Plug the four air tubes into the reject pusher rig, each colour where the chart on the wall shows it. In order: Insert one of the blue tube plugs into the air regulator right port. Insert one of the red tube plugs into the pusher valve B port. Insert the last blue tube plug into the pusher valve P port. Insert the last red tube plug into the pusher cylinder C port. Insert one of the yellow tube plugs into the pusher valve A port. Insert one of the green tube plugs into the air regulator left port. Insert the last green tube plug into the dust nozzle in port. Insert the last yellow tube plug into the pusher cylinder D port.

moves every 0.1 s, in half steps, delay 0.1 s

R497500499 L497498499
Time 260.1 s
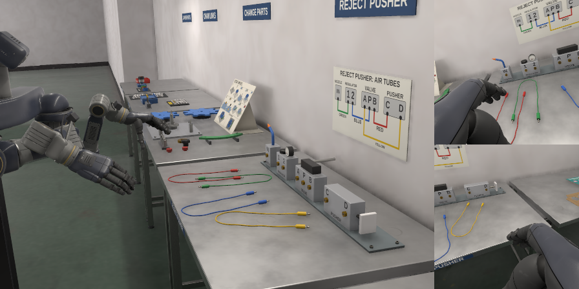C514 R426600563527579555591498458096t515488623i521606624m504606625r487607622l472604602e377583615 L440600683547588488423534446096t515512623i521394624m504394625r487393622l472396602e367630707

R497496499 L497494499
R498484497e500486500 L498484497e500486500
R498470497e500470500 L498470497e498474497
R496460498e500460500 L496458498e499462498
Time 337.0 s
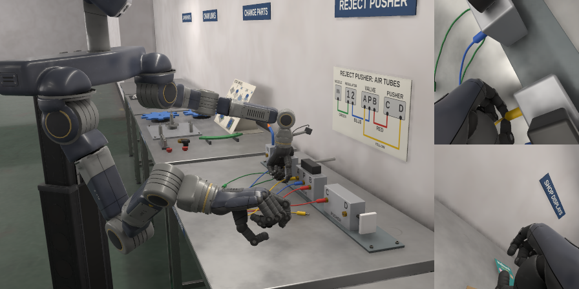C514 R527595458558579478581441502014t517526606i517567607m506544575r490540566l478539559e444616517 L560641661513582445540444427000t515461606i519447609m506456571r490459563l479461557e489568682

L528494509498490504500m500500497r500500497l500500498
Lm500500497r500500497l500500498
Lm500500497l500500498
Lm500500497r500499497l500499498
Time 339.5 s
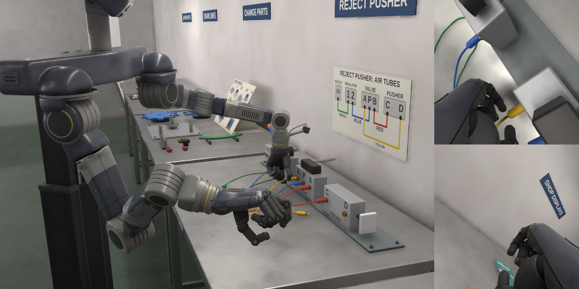C514 R527595458558579478581441502014t517526606i517567607m506544575r490540566l478539559e444616517 L560641661514582445524443422011t517472607i517434608m507457574r490460563l479461559e483568685

Li500501500r500500502l500500501
Lr500500502
Lr500500502
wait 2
L487486505501502497500
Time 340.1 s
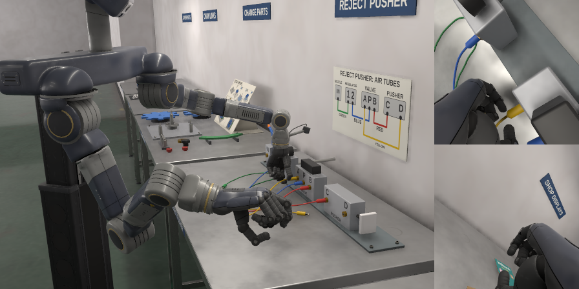C514 R527595458558579478581441502014t517526606i517567607m506544575r490540566l478539559e444616517 L560641661514582444524443422011t517472607i517435608m507456574r490460566l479461560e483568685

L474470510503504494500
L468462509512514481500
L468460500521526467500
L467462487526536457500
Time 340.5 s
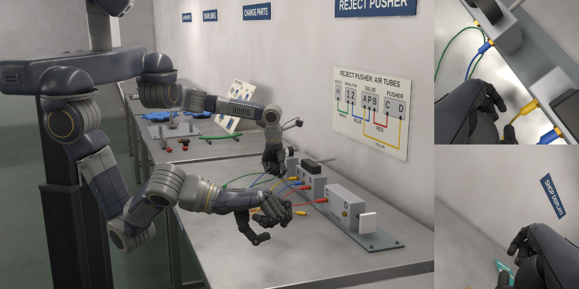C514 R528595458558579478581441502014t517526606i517567607m506544575r490540566l478539559e444616517 L555635663519584449511446416011t517472607i517435608m507456574r490460566l479461560e476566688

L469464474530540455500e422486517
L473466460532540456500
L476468449535540457500e450492506
L479468439535538461500e470502501
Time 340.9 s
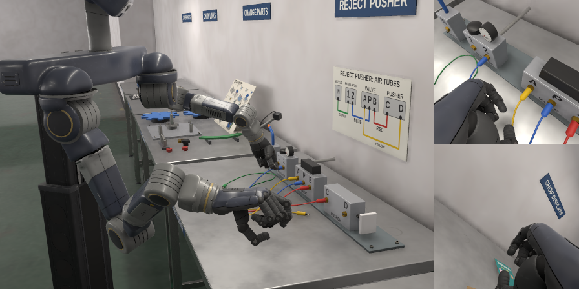C514 R527595458558579478581441502014t517526606i517567607m506544575r490540566l478539559e444616517 L549628657534586461470471409011t517472607i517435608m507456574r490460566l479461560e459563692

L484470431536536466500e490510499
L487472422537536467500e510522494
L489472412536534470500e528536489
L491472404532528472500e550548483
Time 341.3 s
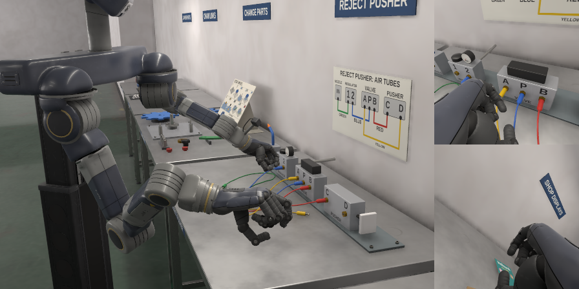C514 R527595458558579478581441502014t517526606i517567607m506544575r490540566l478539559e444616517 L546621639548584475439511421011t517472607i517435608m507456574r490460566l479461560e458568691

L494472397530526476500e573550474
L498474393528524480500e593552461
L500476392525520483500e601556447
L501480401521514488500e595556436
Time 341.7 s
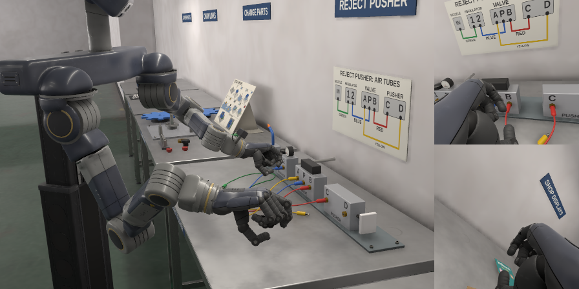C514 R528595458557579478581441502014t517526606i517567607m506544575r490540566l478539559e444616517 L546615616557580483430536438011t517472607i517435608m507456574r490460566l479461560e477579683

L502484416516510491500e579546436
L501488433509508492500
L499490450506506494500
L498494473
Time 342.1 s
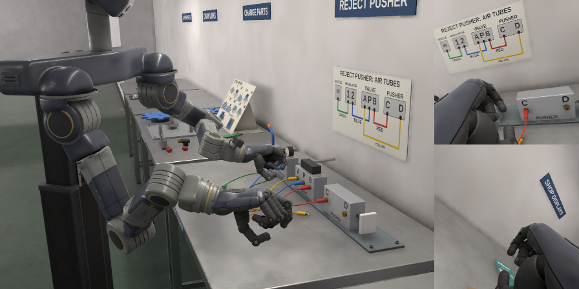C514 R528595458558579478581441502014t517526606i517567607m506544575r490540566l478539559e444616517 L547612600561578486429546446011t517472607i517435608m507456574r490460566l479461560e490588670

hold
hold
hold
hold
